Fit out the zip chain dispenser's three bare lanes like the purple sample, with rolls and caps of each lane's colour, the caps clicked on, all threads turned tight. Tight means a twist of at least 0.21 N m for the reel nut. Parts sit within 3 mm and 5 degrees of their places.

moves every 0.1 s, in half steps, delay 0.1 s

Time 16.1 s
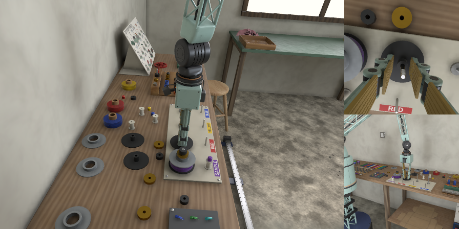C533 R520642428500600500504500600034e537444398

hold
R500476500
R500448500
R498420501
R493412505500500500515
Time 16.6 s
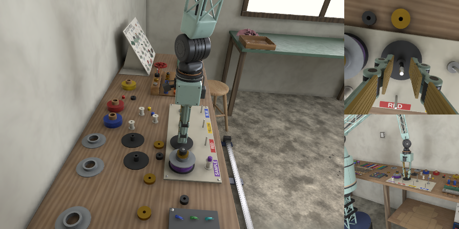C533 R520634428500600500504500600034e540436393

R472418521
R450434541
R429458558
R420472567
R413486572
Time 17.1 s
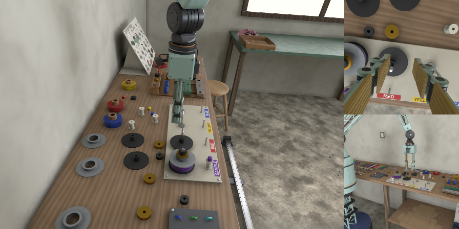C533 R508616438500600500504500600049e539431387

R409496573
R409502573
R411506572
R411512572
R411516572
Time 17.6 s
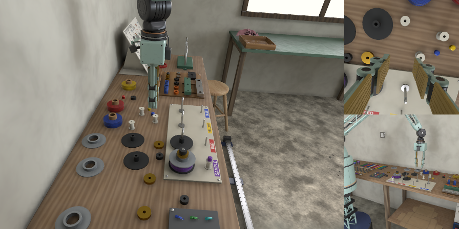C533 R485615456501600499504501600049e527445393

R409518573
R411520572
R411526572
R413530572
R414534569
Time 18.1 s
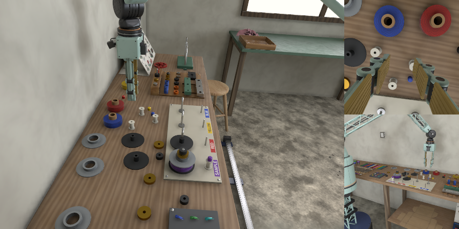C533 R462620475502600498504502600049e516468401

R418536567
R427542559
R442542547
R463536531
R479530518
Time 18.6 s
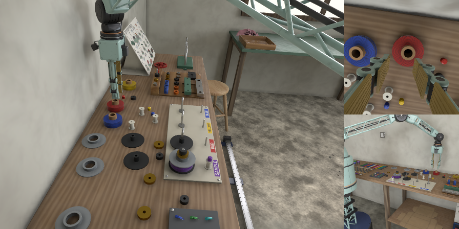C533 R443629490502600498504502600049e507495407

R492518508
hold
hold
hold
R500520500
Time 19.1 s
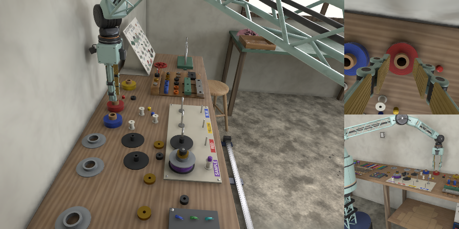C533 R442632491500600500504500600049e507496407

R502538499
R502542499
R500528500
hold
R500504500
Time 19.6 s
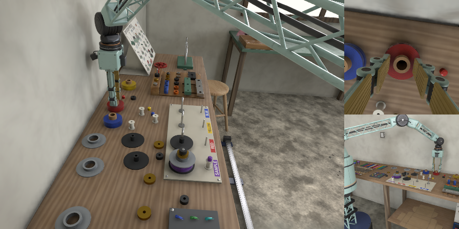C533 R442639491500600500504500600049e506500408

hold
R500500500500500500476
hold
hold
hold
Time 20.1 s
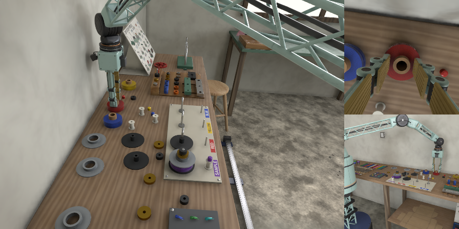C533 R442639491500600500504500600040e506500408

hold
hold
hold
R500500500500500500490
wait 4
R508480494
R518460486
R539440468
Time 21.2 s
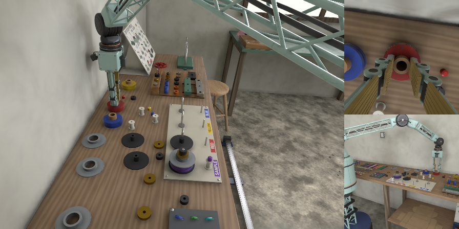C533 R443637490500600500504500600032e508494407

R557442454
R571444442
R574450438
R576458438
R577464437
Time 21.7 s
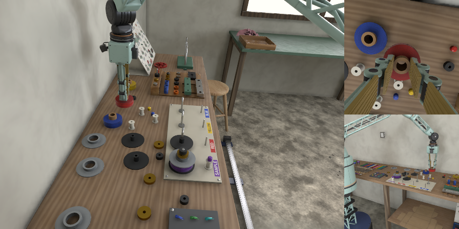C533 R459623477498600503504497600032e518464399

R579466436
R581468435
R579472436
R579476436
R581478435
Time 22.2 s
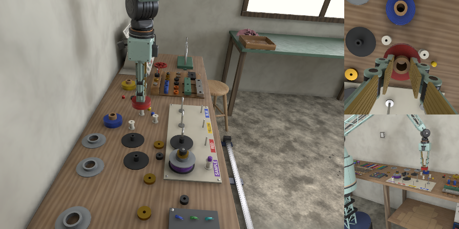C533 R480615460498600502504498600032e529442391

R583480434
R583484434
R580488433
R582492433
R583498434
